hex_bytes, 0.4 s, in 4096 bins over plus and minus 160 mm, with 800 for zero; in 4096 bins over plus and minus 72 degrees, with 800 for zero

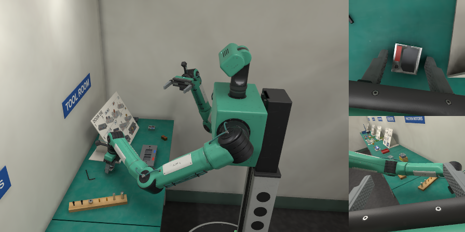R 21 635 1526, -47 7 -88, -88 3 47, 110. L -328 1047 1366, -23 97 8, 31 0 95, 59. Base. Camera 1071, 1 46 89, 100 -3 0

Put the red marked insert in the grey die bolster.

8008008008008008000008008048058037FB800FEE800800800
